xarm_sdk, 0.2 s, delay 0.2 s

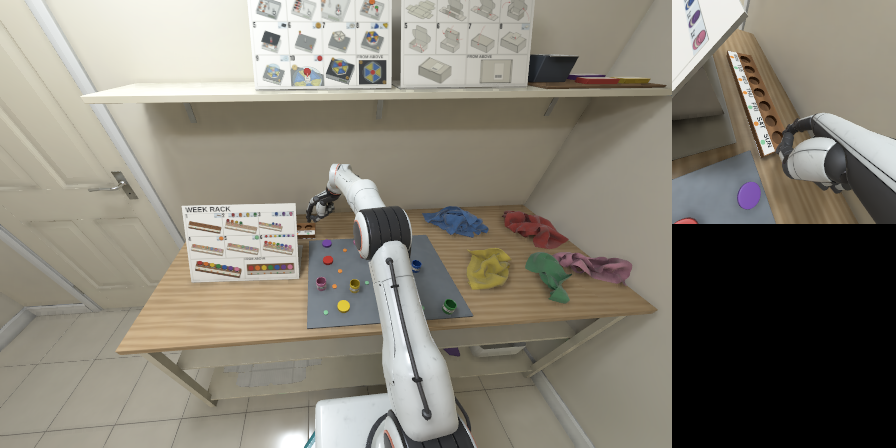R 825 136 86, -13 -9 -99, 81 57 -15, 0, tips 46 111 134, 41 156 172, 8 57 91, -14 54 83, -31 54 77. Base. Camera 28 149 736, 77 -7 -63, -9 -100 0
arm.set_servo_cartesian([824.9, 136.4, 85.7, -171.1, 0.0, 125.3])
arm.set_gripper_position(0)
arm.move_thumb(46.5, 111.2, 134.1)
arm.move_index(41.2, 156.4, 172.4)
arm.move_middle(7.6, 56.7, 90.9)
arm.move_ring(-13.7, 53.7, 83.5)
arm.move_little(-31.1, 53.6, 77.1)
base.move(0.0, 0.0, 0.0)

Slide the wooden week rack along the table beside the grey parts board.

arm.set_servo_cartesian([825.3, 137.2, 75.6, -171.1, 0.0, 125.3])
arm.move_thumb(46.4, 111.2, 134.0)
arm.move_index(41.3, 156.4, 172.4)
arm.move_middle(7.6, 56.7, 90.8)
arm.move_ring(-13.7, 53.8, 83.5)
arm.move_little(-30.8, 53.7, 77.0)
